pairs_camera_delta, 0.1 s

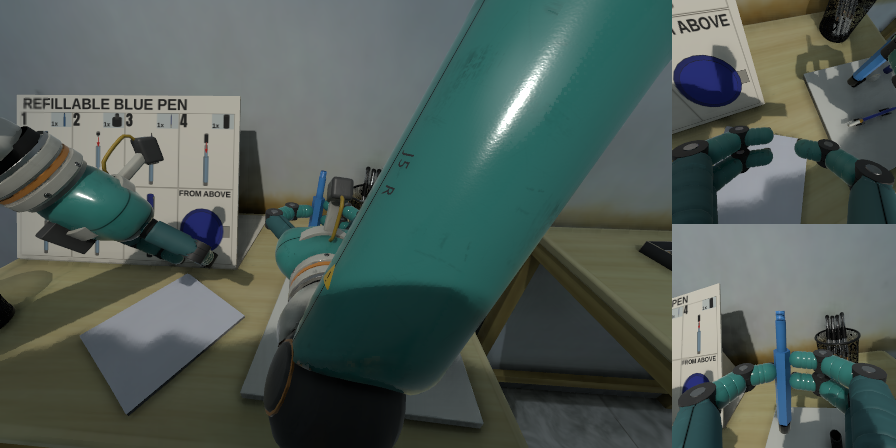R -25 -20 337, -11 -46 88, 98 11 18, 11, tips 0 -15 129, 12 13 131, -12 12 130. L -182 42 316, 31 50 81, 88 17 -44, 20, tips 0 19 130, 12 -18 130, -12 -18 130. Base. Head 6 32. Camera 296, 0 -85 -52

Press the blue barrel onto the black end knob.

R: position x=+15 y=-5 z=-6 rotation rx=-5.8 ry=-11.5 rz=+8.8 grip=-11 thumb thumb_x=+0 thumb_y=+4 thumb_z=-2 index index_x=+0 index_y=-2 index_z=-1 middle middle_x=+0 middle_y=-3 middle_z=-1 | L: position x=+19 y=-22 z=-20 rotation rx=-3.0 ry=+0.8 rz=-1.3 grip=+1 thumb thumb_x=+0 thumb_y=+0 thumb_z=+0 index index_x=+0 index_y=+0 index_z=+0 middle middle_x=+0 middle_y=+0 middle_z=+0 | base forward=+0 left=+0 turn_left=+0.0
